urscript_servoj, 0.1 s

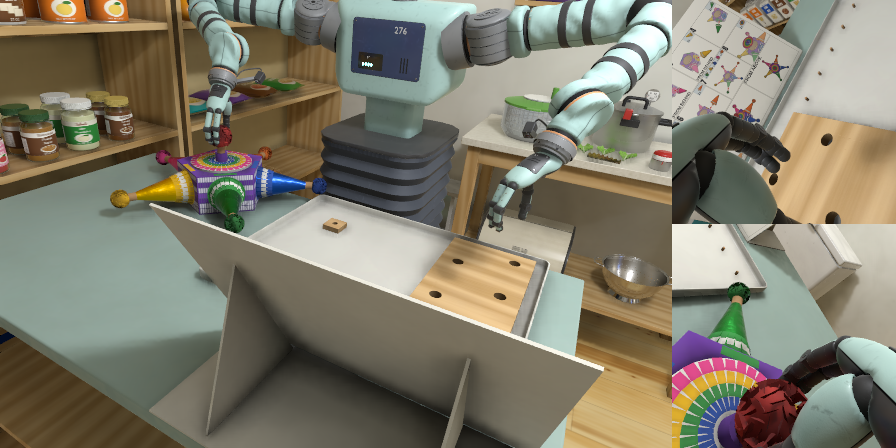R joints 65 89 -78 134 64 -56 74, 398 -252 157, -1 -3 -100, 94 34 -2, 50, tips 12 6 104, 17 68 105, 3 68 105. L joints 75 103 -98 113 107 -26 0, 419 407 154, 0 0 -100, -90 43 0, 60, tips 13 -3 105, 17 -75 105, 3 -75 105. Torso joints 331. Base. Camera 1159 483 470, -78 -43 -45, -50 86 6
servoj([1.1408, 1.5462, -1.3629, 2.3413, 1.1175, -0.9769, 1.2890]) # right
rq_move(98) # right
set_thumb([0.012, 0.006, 0.104]) # right
set_index([0.017, 0.068, 0.105]) # right
set_middle([0.003, 0.068, 0.105]) # right
servoj([1.3127, 1.8002, -1.7145, 1.9668, 1.8638, -0.4537, -0.0074]) # left
rq_move(66) # left
set_thumb([0.013, -0.003, 0.105]) # left
set_index([0.017, -0.075, 0.105]) # left
set_middle([0.003, -0.075, 0.105]) # left
set_torso([0.331])
set_base([0.000, 0.000, 0.0000])

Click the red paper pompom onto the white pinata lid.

servoj([1.1457, 1.5494, -1.3604, 2.3474, 1.1252, -0.9824, 1.2911]) # right
rq_move(87) # right
set_thumb([0.012, 0.004, 0.104]) # right
set_index([0.017, 0.070, 0.105]) # right
set_middle([0.003, 0.070, 0.105]) # right
servoj([1.3130, 1.8032, -1.7143, 1.9695, 1.8637, -0.4535, -0.0079]) # left
rq_move(65) # left
set_thumb([0.013, -0.002, 0.105]) # left
set_index([0.017, -0.076, 0.105]) # left
set_base([0.000, 0.000, 0.0001])
